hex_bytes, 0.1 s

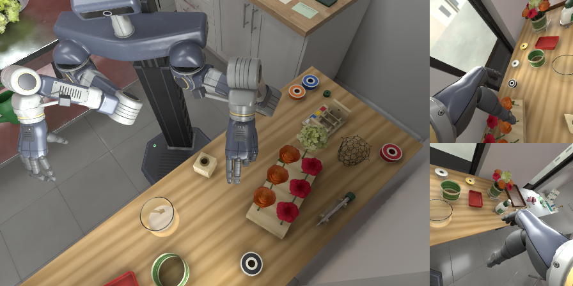R -494 704 341, 0 100 0, -9 0 -100, 96, tips 15 -12 123, 21 106 124, 4 106 125, -13 107 122, -28 104 102. L 12 678 314, 0 100 0, 9 0 100, 96, tips 15 12 123, 24 -105 124, 6 -106 125, -10 -40 66, -21 -39 60. Base. Camera 1938, -5 88 47, 100 6 0

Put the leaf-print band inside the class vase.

8008048028008008000008008008008008008008008008008008008008008008008007FC801800800800000800800800800800800800800800800800800800800800800800800
